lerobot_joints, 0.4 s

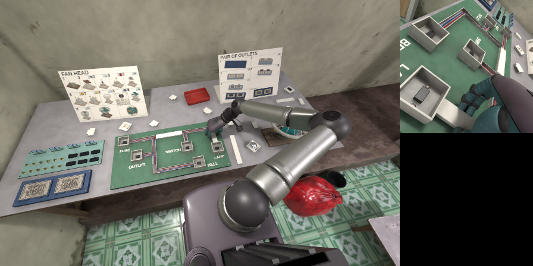R joints 65 79 65 100 -42 51 -84, 462 -32 855, 2 0 -100, -3 100 0, 21, tips 15 26 125, 24 62 125, 6 62 125, -10 43 56, -22 41 51. Torso joints 736. Base. Camera 11 138 1609, 54 -11 -84, -20 -98 0
{"j1.pos": 64.7, "j2.pos": 79.4, "j3.pos": 65.4, "j4.pos": 100.3, "j5.pos": -41.6, "j6.pos": 50.8, "j7.pos": -83.5, "grip.pos": 22, "thumb_x.pos": 14.8, "thumb_y.pos": 25.9, "thumb_z.pos": 124.6, "index_x.pos": 24.3, "index_y.pos": 62.2, "index_z.pos": 125.0, "middle_x.pos": 5.9, "middle_y.pos": 61.8, "middle_z.pos": 125.3, "ring_x.pos": -9.8, "ring_y.pos": 42.8, "ring_z.pos": 56.0, "little_x.pos": -21.7, "little_y.pos": 41.4, "little_z.pos": 51.4, "t1.pos": 736.3, "forward.pos": 0.0, "left.pos": 0.0, "turn_left.pos": 0.0}

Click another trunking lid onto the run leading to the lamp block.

{"j1.pos": 64.1, "j2.pos": 80.9, "j3.pos": 64.0, "j4.pos": 99.5, "j5.pos": -42.4, "j6.pos": 49.9, "j7.pos": -84.2, "grip.pos": 5, "thumb_x.pos": 22.8, "thumb_y.pos": 79.2, "thumb_z.pos": 93.0, "index_x.pos": 19.3, "index_y.pos": 36.2, "index_z.pos": 113.0, "middle_x.pos": 4.2, "middle_y.pos": 34.8, "middle_z.pos": 109.3, "ring_x.pos": -9.9, "ring_y.pos": 42.2, "ring_z.pos": 56.2, "little_x.pos": -21.2, "little_y.pos": 41.1, "little_z.pos": 51.6, "t1.pos": 736.0, "forward.pos": 0.0, "left.pos": 0.0, "turn_left.pos": 0.0}
